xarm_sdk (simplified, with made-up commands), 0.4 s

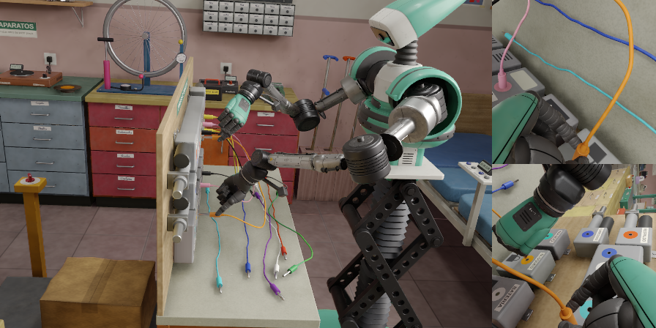R 555 30 1124, 64 -6 -77, -1 100 -8, 3, tips 16 34 124, 16 60 126, 7 45 64, -10 43 57, -22 42 52. L 552 163 928, 68 33 -66, -2 90 43, 2, tips 15 -35 124, 16 -59 126, 6 -45 63, -10 -42 56, -22 -41 51. Base. Camera 561 1454 1590, -6 -93 -36, -100 4 6
right.set_servo_cartesian([555.2, 29.7, 1124.4, -173.7, 39.4, -175.3])
right.set_gripper_position(26)
right.move_thumb(15.6, 34.2, 124.3)
right.move_index(15.8, 59.6, 125.9)
right.move_middle(6.7, 44.7, 63.6)
right.move_ring(-9.9, 42.7, 56.9)
right.move_little(-22.2, 41.8, 51.6)
left.set_servo_cartesian([552.1, 162.6, 928.2, 146.7, 38.0, 159.3])
left.set_gripper_position(13)
left.move_thumb(15.1, -35.4, 123.9)
left.move_index(15.6, -59.0, 125.7)
left.move_middle(6.5, -44.8, 62.9)
left.move_ring(-10.4, -41.9, 56.2)
left.move_little(-21.7, -41.2, 51.2)
base.move(0.0, 0.0, 0.0)

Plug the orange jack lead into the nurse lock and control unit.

right.set_servo_cartesian([567.3, 30.6, 1124.5, -173.8, 39.5, -175.3])
right.set_gripper_position(0)
right.move_thumb(16.2, 41.8, 122.1)
right.move_index(16.9, 52.0, 123.7)
right.move_middle(6.7, 44.7, 63.8)
right.move_little(-21.9, 41.8, 51.7)
left.set_servo_cartesian([566.4, 163.1, 927.7, 146.5, 38.1, 159.2])
left.set_gripper_position(4)
left.move_thumb(16.1, -49.6, 119.1)
left.move_index(18.2, -42.4, 119.2)
left.move_middle(6.4, -44.8, 62.7)
left.move_ring(-10.6, -42.1, 56.0)
left.move_little(-21.3, -41.2, 51.1)
base.move(0.0, 0.2, 0.0)
